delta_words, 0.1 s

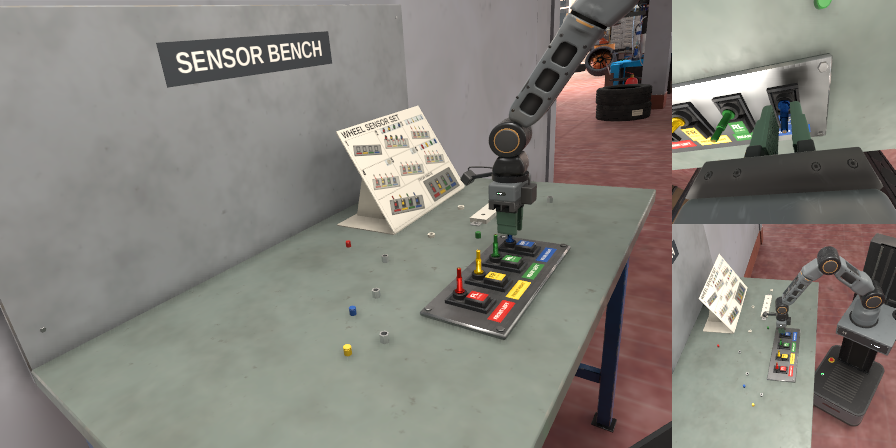R 320 372 875, 0 100 1, 64 0 77, 18. Base. Camera 435, -4 34 94, 99 13 0

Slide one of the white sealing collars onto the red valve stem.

R left 2 up 41 near 1 tipnear 1 ccw 2 open 14 B500500500
